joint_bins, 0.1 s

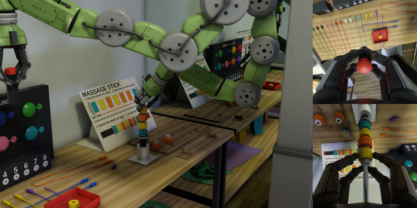R joints -11 -9 13 112 138 95 81, 541 -167 967, 61 -12 -78, 19 98 0, 31, tips 18 -22 146, 18 25 147, -18 4 146, -18 -7 146. L joints 27 43 56 19 109 161 153, 586 451 1189, 0 -1 -100, -33 -94 0, 0, tips 18 7 146, 18 -7 146, -18 -10 145, -18 5 145. Torso joints 812. Base. Camera -235 1155 1414, 45 -85 -28, -88 -47 0

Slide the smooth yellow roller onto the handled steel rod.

128 128 128 128 128 128 128 63 128 126 128 128 131 129 128 130 129 128 126 129 128 128 128 128 128 128 128 0 128 128 128 128 128 128 128 128 128 128 128 128 128 128 128 128
